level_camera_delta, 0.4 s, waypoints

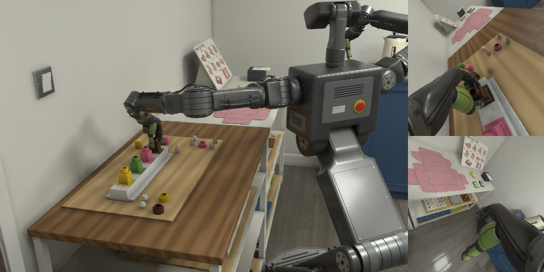R 612 394 1926, 0 100 0, -34 0 94, 96, tips 15 -12 123, 21 106 124, 4 106 125, -13 107 122, -28 104 102. L -208 623 1533, 1 100 1, -28 1 -96, 30, tips 15 -24 124, 24 -69 125, 6 -69 125, -11 -43 56, -22 -42 51. Base. Camera 707, -1 36 93, 100 3 0

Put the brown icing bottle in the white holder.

R500500500 L501477501500500500514t500507500i500492500m500493500r501503503l500500503 B500500500
